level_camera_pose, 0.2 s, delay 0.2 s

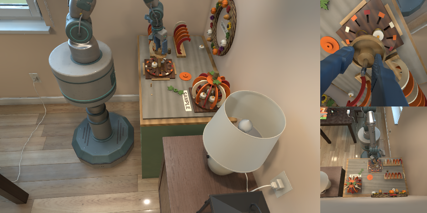R 38 763 1084, 11 99 13, -68 -2 73, 41. Base. Camera 1755, 5 77 63, 100 -6 0
R510691521511599513432498573041 B500500500

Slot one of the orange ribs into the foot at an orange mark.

R510684523510599512433498574041
